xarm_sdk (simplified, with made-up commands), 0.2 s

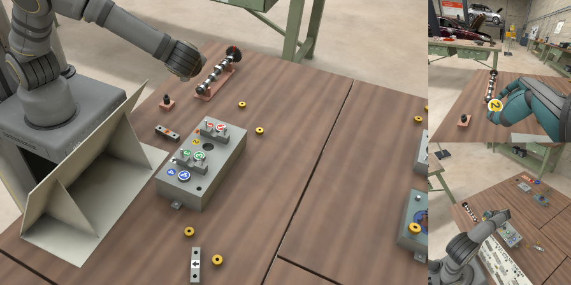R 370 219 1062, -58 19 -79, 32 95 -1, 15, tips 13 21 104, 14 59 105, 6 37 53. Base. Camera 836 -501 1635, -33 63 -70, 88 47 0
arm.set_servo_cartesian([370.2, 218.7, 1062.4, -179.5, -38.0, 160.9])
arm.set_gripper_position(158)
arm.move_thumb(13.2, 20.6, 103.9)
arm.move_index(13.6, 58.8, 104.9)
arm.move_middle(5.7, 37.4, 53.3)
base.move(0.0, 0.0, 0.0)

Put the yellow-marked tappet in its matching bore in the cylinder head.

arm.set_servo_cartesian([336.4, 245.8, 1046.1, -179.6, -39.4, 172.4])
arm.set_gripper_position(5)
arm.move_thumb(14.2, 23.6, 103.9)
arm.move_index(13.6, 55.8, 104.8)
arm.move_middle(5.7, 37.4, 54.8)
base.move(0.1, -0.2, 0.0)
